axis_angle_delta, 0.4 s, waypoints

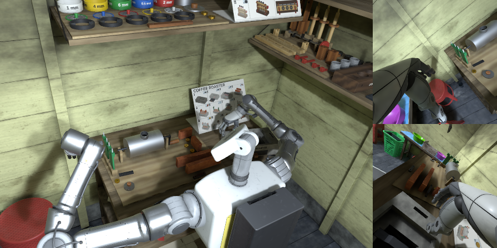R 622 -415 118, 1 7 -100, 15 99 7, 53, tips 13 17 134, 25 87 135, 6 84 135, -11 44 71. L 483 469 322, 0 0 -100, -100 0 0, 104, tips 9 10 133, 25 -112 135, 7 -113 135, -11 -113 131. Base. Camera -503 579 1202, 70 -43 -58, -48 -87 7

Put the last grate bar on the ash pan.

right position: 5.5 13.4 -0.3; rotation: -0.39 0.06 0.92 6.5; gripper: 3.8; thumb: 0.1 0.6 0.0; index: 0.0 -1.0 0.0; middle: 0.0 -0.7 0.0; ring: 0.0 0.0 0.0
left position: 0.0 0.1 0.0; rotation: -0.94 -0.34 -0.02 0.1
base: 0.0 0.0 0.0
